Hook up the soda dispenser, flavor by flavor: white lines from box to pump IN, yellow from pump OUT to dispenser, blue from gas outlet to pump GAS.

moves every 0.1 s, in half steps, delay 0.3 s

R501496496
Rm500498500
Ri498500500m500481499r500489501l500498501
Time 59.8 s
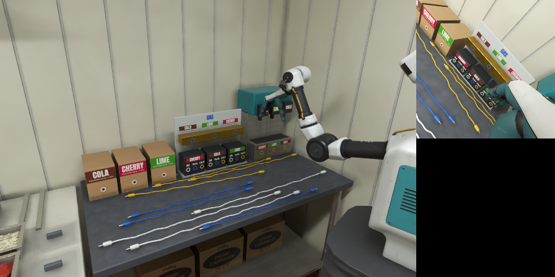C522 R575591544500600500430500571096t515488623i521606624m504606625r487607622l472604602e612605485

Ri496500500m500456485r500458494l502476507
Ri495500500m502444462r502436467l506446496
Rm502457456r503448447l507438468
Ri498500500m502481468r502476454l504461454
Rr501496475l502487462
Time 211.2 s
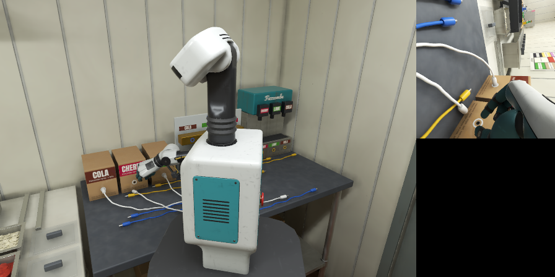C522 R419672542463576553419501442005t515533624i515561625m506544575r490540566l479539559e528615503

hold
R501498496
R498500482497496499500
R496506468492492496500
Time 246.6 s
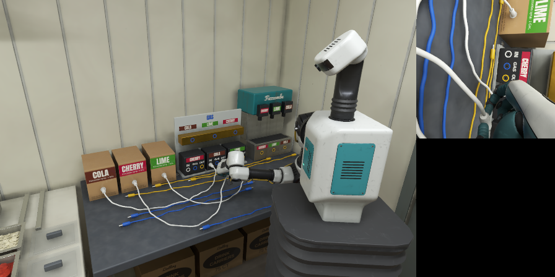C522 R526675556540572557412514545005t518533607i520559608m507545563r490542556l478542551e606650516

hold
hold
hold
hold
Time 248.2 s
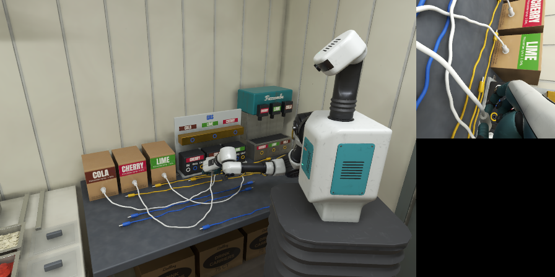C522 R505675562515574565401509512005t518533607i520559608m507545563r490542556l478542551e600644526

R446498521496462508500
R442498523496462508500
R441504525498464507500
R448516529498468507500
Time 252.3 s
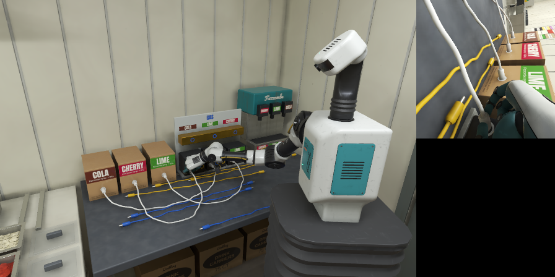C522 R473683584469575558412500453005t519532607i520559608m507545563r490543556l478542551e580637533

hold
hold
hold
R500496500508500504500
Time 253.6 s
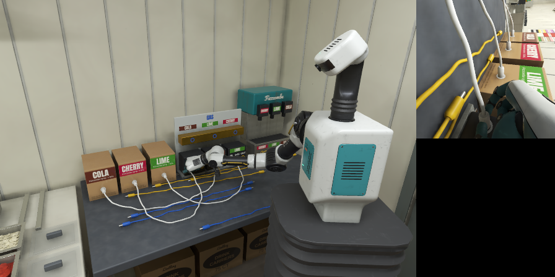C522 R472683586464565567412500453005t521533606i519559608m507545563r490543556l478542551e580640530

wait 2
R501494504
R501496497t498513493i502488494
R503496497t499505498i501495498
Rt500499500i500501500
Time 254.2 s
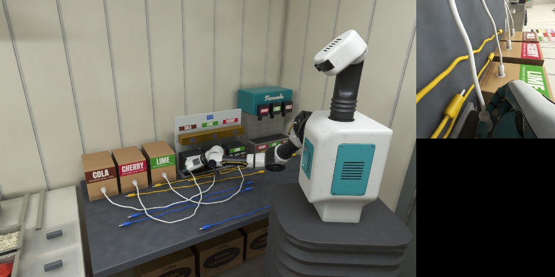C522 R472683587464565567412500453005t522533606i518559608m507545563r490543556l478542551e579640530

Rt501496500i500503500
Rt500494500i499505500
Rt498494500i499507499m500499505r500498504l500499501
Rt497498500i499505499m500499506r500499503l501498505
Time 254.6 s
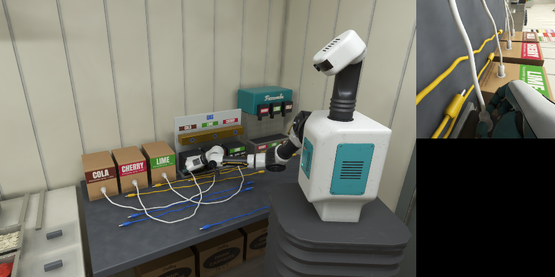C522 R472684586464565567412500453005t521533606i518559608m507545563r490543556l478542551e580640530

Rt497501500i500502500m500500506r500498507l500499504
R501492496m500500506r500499504l500499503
R505476488m500499505l500500502
R507456477498502501500t499500500r500500502
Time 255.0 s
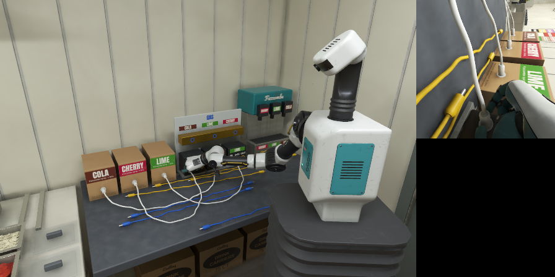C522 R472684587465565568411500454014t520526606i517566607m507544567r490541558l478540553e580640530

R501438456494508502500m500500502r500500502l500500502
R488430435490514501500r500500502
R474430418486518502500r500500502l500500502
R461436412482520504500r500500502
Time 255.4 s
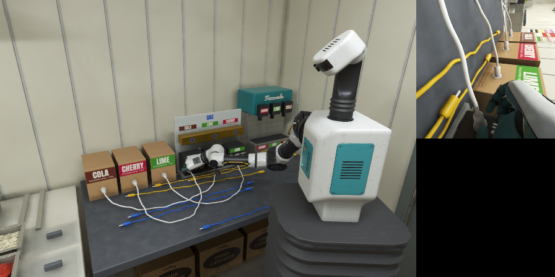C522 R473680585465565567411500454012t518528606i518566608m507543573r490540562l478540556e583639532

R456442409482522502500
R454440410482522502500l501500501
R457440411482522502500l501499501
R461444416484518503500
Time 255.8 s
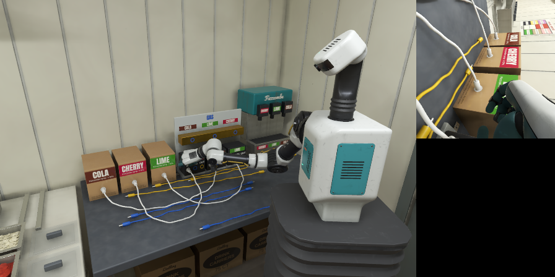C522 R469667570471570565407494464012t517528606i518566608m507544574r490540565l478540558e581642528

R469454430490512501500
R480468450494508502500
R490482474
hold
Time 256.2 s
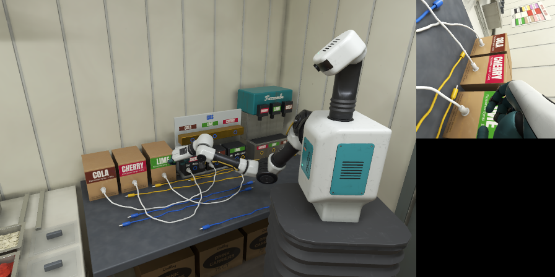C522 R460657553479578559403489479012t517528606i518566608m507544574r490540566l479539560e566647514

R501496497
hold
hold
hold
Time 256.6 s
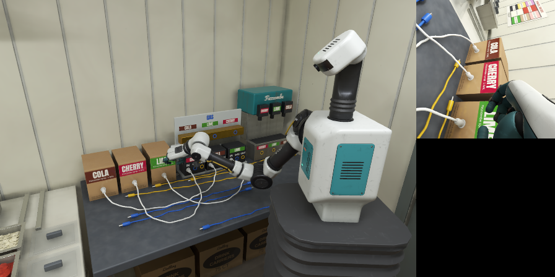C522 R457653547480579558402488483012t517528606i518566608m507544574r490540566l479539560e560648508

hold
B497498495
B491493487
R506494500500500500500 B485488478
B480484469
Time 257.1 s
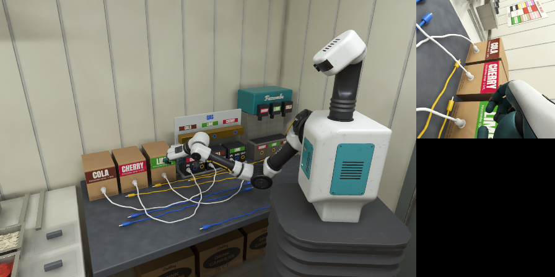C522 R458653547480579558402488483012t517528606i518566608m507544574r490540566l479539560e560648508

B474480460
B470477454
B467475450
B464473445
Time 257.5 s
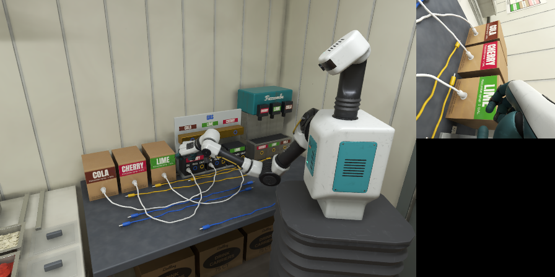C522 R475653562485579560401489491012t517528606i518566608m507544574r490540566l479539560e572648515

B463473444
B463473444
B463473445
B465474448
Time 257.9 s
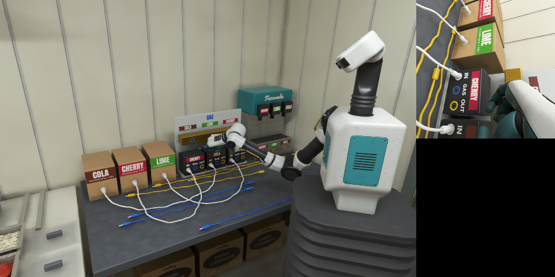C522 R513653589494579561401488506012t517528606i518566608m507544574r490540566l479539560e600648526

B470476453
B473479458
R497498499 B478483466
B483487474
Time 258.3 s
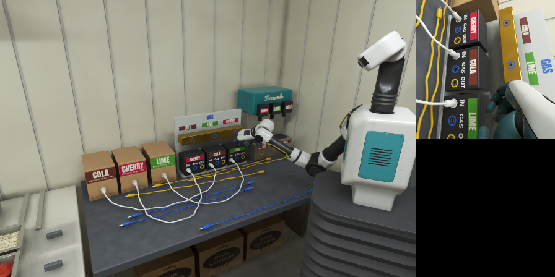C522 R556653610504579561403488522012t517528606i518566608m507544574r490540566l479539560e632648534

B490492483
B496497493
hold
hold
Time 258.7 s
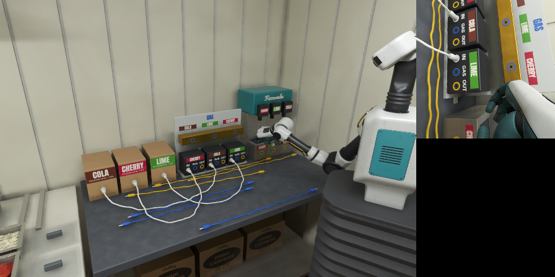C522 R583653619510579560406488531012t517528606i518566608m507544574r490540566l479539560e653648536

hold
hold
hold
hold
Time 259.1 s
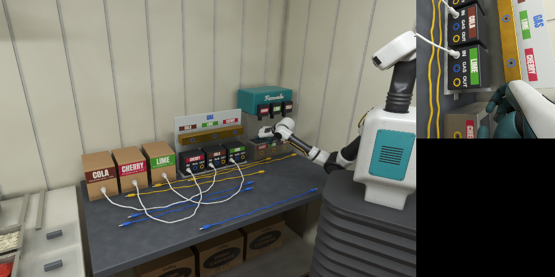C522 R584653620511579560406489532012t517528606i518566608m507544574r490540566l479539560e656648536

hold
hold
hold
R501494497e502504506
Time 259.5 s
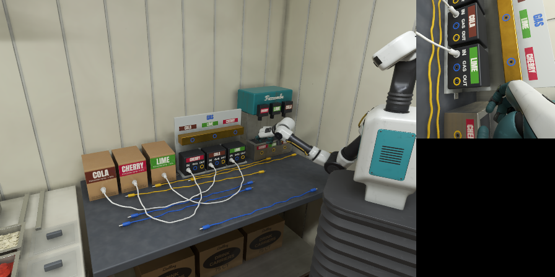C522 R585653620511579560406488532012t517528606i518566608m507544574r490540566l479539560e656648537

Re501510510
Re500516513
Re497522516
R499492498e495526518
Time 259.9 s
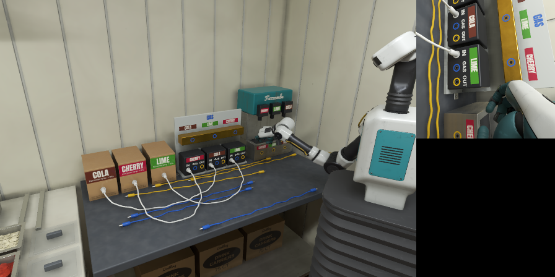C522 R584653620511579560406488532012t517528606i518566608m507544574r490540566l479539560e656649537

Re494530521
Re493530523
Re493532523
Re491532524
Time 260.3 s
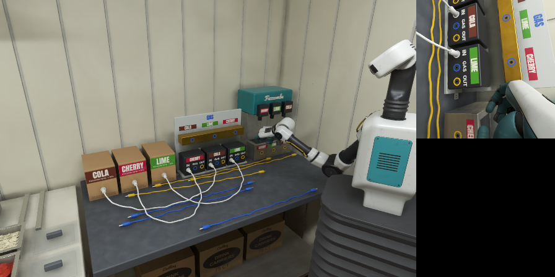C522 R584653620511579560406488532012t517528606i518566608m507544574r490540566l479539560e655653539

Re491530524
Re492526521
R501494497e493522519
Re495518516
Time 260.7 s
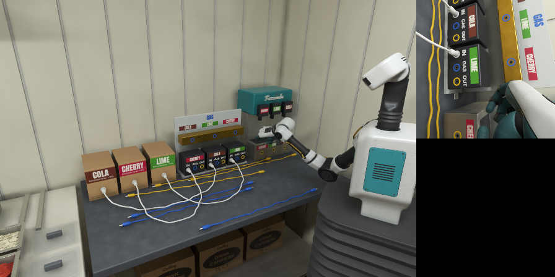C522 R584653620511579560406489532012t517528606i518566608m507544574r490540566l479539560e653659543

hold
R501498496e499508509
hold
hold
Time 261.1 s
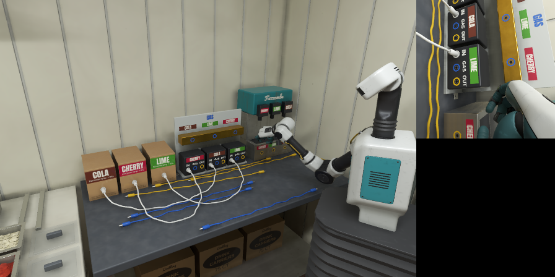C522 R584653620511579560406488532012t517528606i518566608m507544574r490540566l479539560e651664546

R499494498
hold
hold
R518504509500504500500
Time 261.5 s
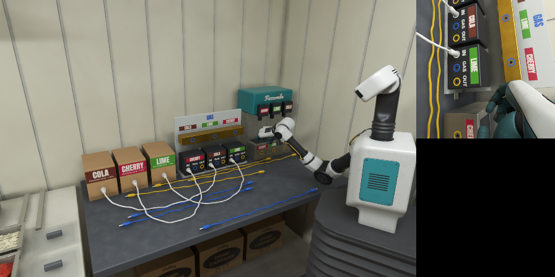C522 R584653620511579560406488532012t517528606i518566608m507544574r490540566l479539560e651666547

R537512524501508497500
R563522541501516496500
R577528551500522494500
R585528557502528493500
R586528559504530492500
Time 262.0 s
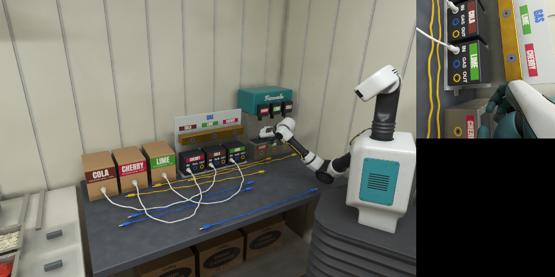C522 R588654622513579560407489534012t517528606i518566608m507544574r490540566l479539560e654665549

R585528557503534491500
R585526557503536491500
R586528559503538491500
R586528559503538491500
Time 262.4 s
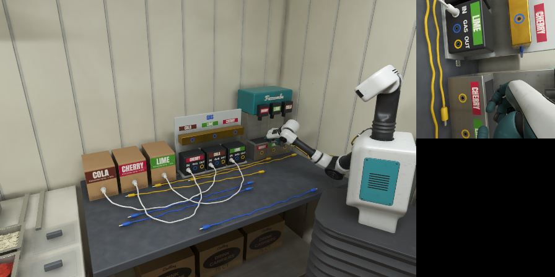C522 R604660633526578557413493549012t517528606i518566608m507544574r490540566l479539560e668662553

R586526559503536491500
R583526557503534491500
R586528559503532491500
R585534557503530491500
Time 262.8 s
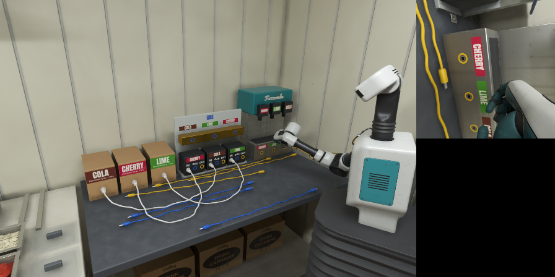C522 R622666645545575550428497570012t517528606i518566608m507544574r490540566l479539560e672659555

R575544550502526493500
R561556539503522495500
R536556522
R515546508501504497500
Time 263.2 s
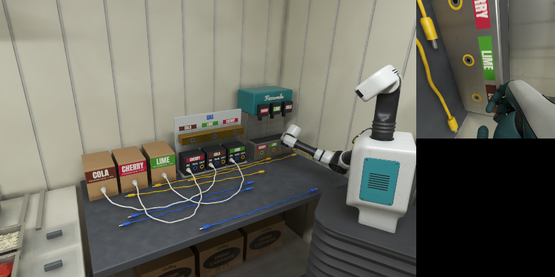C522 R639672657559571539445499584012t517528606i518566608m507544574r490540566l479539560e672656558

R502524499
R499508496
hold
hold
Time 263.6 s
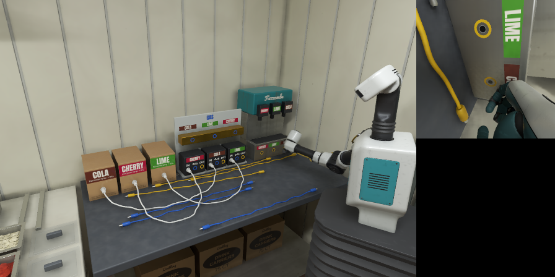C522 R648683663564569533454500589012t517528606i518566608m507544574r490540566l479539560e669656558

hold
R499508498
R500520500
R499534503
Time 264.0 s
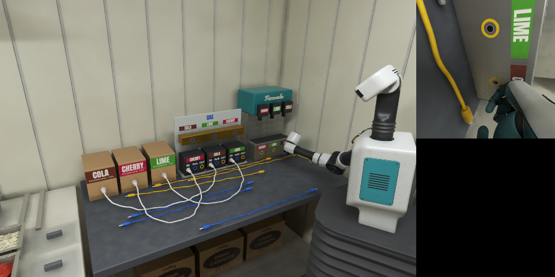C522 R648685663564569533454500589012t517528606i518566608m507544574r490540566l479539560e669657557

R499538503501502502500
R500534500
R501524497
R501510497
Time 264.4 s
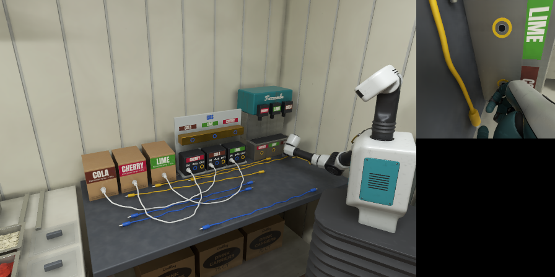C522 R647690664565569533454500589012t517528606i518566608m507544574r490540566l479539560e667658557

hold
hold
hold
hold
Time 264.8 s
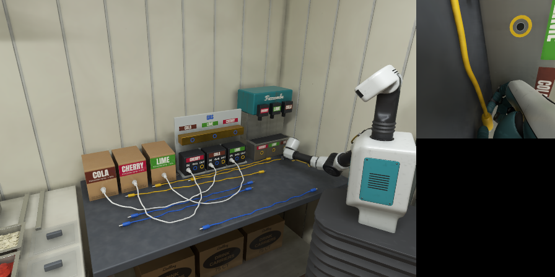C522 R647695664564569533455500589012t517528606i518566608m507544574r490540566l479539560e664659556

Rt500505500i500495500
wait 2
Ri501495500
Rt500497500i500499500
Rt501500499i501496498m500500499r500500499l500500499
Rt501504497i501494496m500500497r500500497l500500497
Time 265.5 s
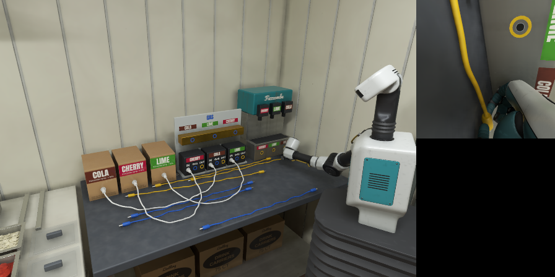C522 R647695664564569533455500589007t517532607i518562608m507544574r490540566l479539560e664659556

Rt501507497i502493496l501500497
Ri501495497m500500497r500500497
Rt501504499i501495499m500500497r500500497l501501497
Rt500505498i500494498m500500497
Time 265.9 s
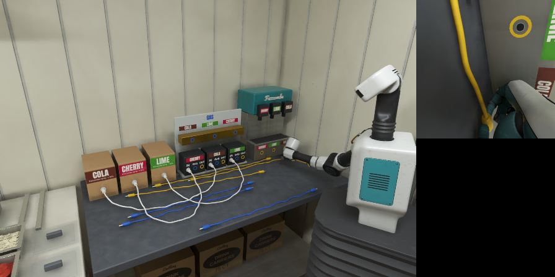C522 R647695664564569533455500589006t517531606i518560607m507544573r490540565l479539559e664659556

Rt500503499i500495499m500500497r500500497
R501496497t500504498i501494497m500500497r500500497l500500498
R501492496i501493497m500500497l500500498
R502470487t501509496i502489495m500500497r499501498l500501498
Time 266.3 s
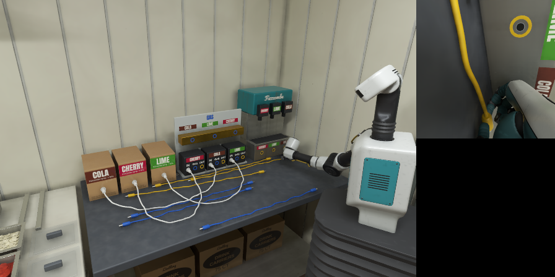C522 R647695664564569533455500589005t518533606i518560607m507544569r490540561l479540555e664659556

R500444475499498503500t501508496i502490495
R503414463t500506497i501493496m500501498r500501499l500501499
R505396456502500499500t501507496i502491495r500501499
R509386457504502492500t500509495i502490494l500501499
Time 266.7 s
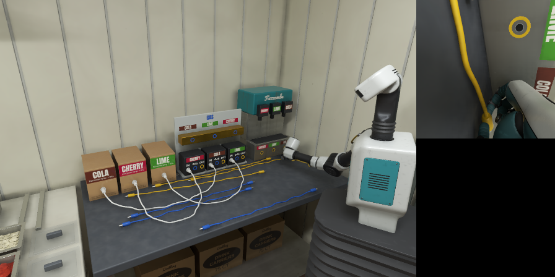C522 R647694663564569533455500589004t518533606i518560608m507544565r490540558l479540553e666659556

R510384459507504487500t500511495i502488494m500500499r500501499
R513384462509506482500t501512494i503487492r500501499
R513384462510506480500t501514493i503485491
R516384464510506480500r499501499
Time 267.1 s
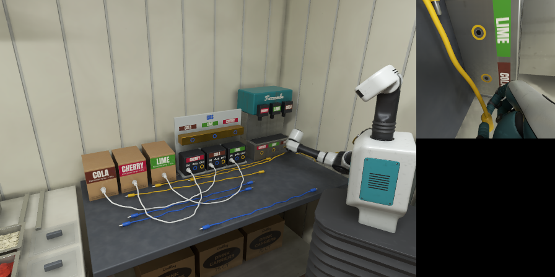C522 R648676656564568534454499589004t518533606i518559608m507545563r490541557l479541552e677656557

R516382464511506482500t502515493i498484491
R518382463511506482500
R516384464510504480500
R514386466510504480500
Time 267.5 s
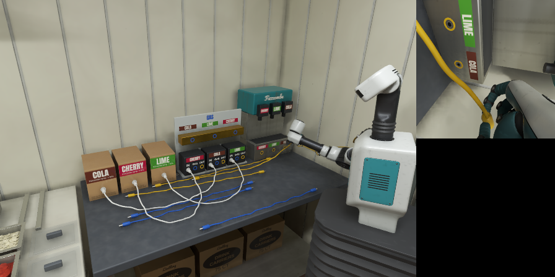C522 R651654649573558536456499590003t517534605i521559607m507545563r490542556l478542551e682651560

R513382469511504482500
R512382471510502484500t503514493i503485490
R511382475508500487500t502510496i502488493
R508382481507498489500t502506498i502491495m500501499r500501499l500500499
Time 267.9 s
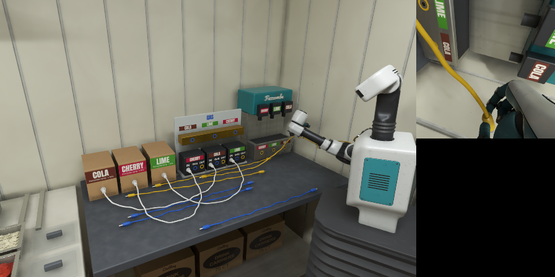C522 R654631642581545538458497591003t517534606i519559608m507545563r490543556l478542551e682646563

R507380481506494492500
R503378484506492494500i501491495
R504378486505490494500m500500501
R503380491505490494500
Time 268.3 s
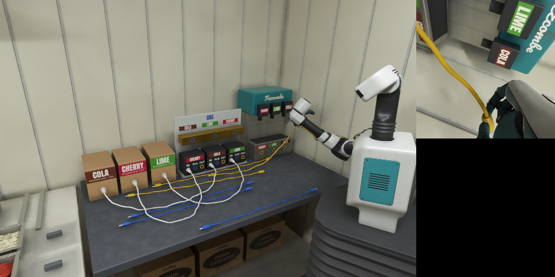C522 R656608638584536540458496591004t518533606i519559608m507545562r490543556l478542551e676641567

R501380491505490494500t500509495i501490494l500500501
R502378493505490496500t500511494i502489493
R501378491507490496500t501513493i503487492
R503376489506492494500t501514492i503486491
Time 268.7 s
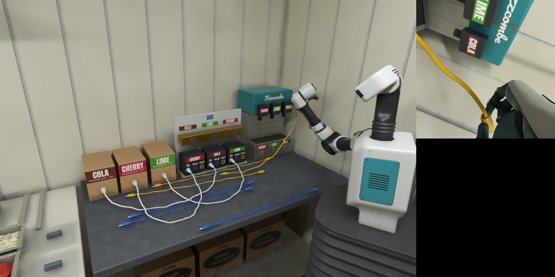C522 R657585636583531547453495588005t519533607i519559608m507546563r490543555l478542550e663634571

R505378488506492494500t501516492i503484490l501500500
R506380486507490496500t501516492
R507380483507490496500
R508378481508490498500
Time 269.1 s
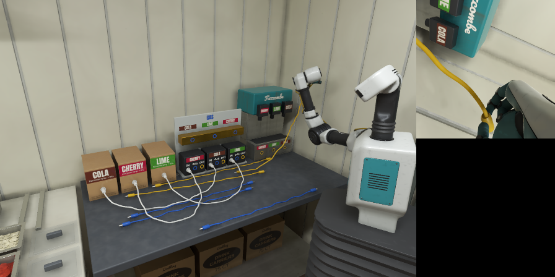C522 R657562636581527553447493585004t519533606i518559608m507546563r490543555l477542551e644620572

R509378476510488497500
R512382471510488499500
R515382468510488499500
R520388458510488499500
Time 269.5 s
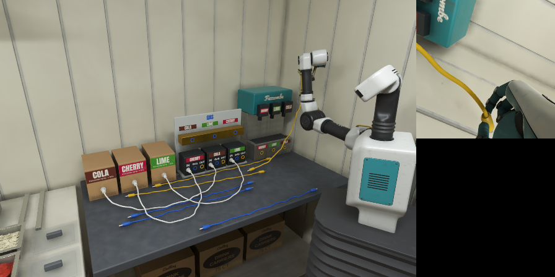C522 R659539634578523558442492581004t519533606i520558608m507546563r490543555l478542551e632600569

R525394446511486501500
R532412429512484505500
R537434417513482508500
R535460420513482508500t501512495i501487492m500500499
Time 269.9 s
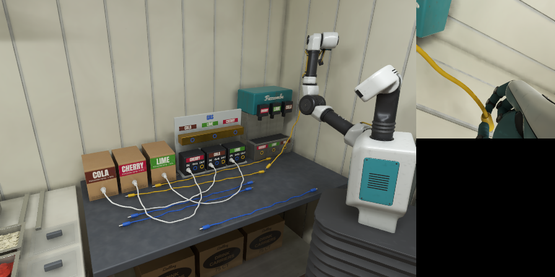C522 R661516628573519566436487575004t519533606i520558608m507546563r490543555l478542551e627580563

R528480437511486507500t501509496i501489494
R516492464506492505500t501511495i501488493
Rt502513494i500486491
Rt502514493i500485490m500500501
